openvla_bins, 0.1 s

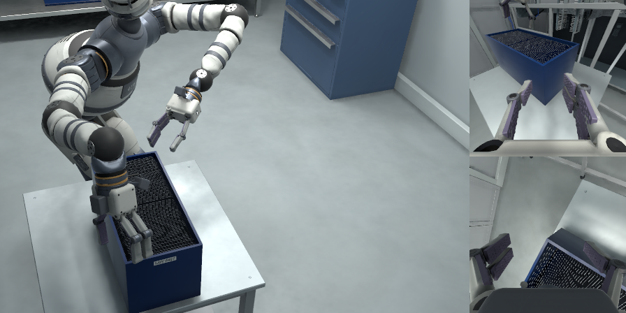R -232 196 1170, 8 95 29, -74 -14 66, 120. L -194 -41 1543, -42 79 -46, -90 -30 30, 56. Camera 1733, 6 -80 -60

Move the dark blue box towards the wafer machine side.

128 138 138 135 126 131 255 126 133 126 128 128 128 119
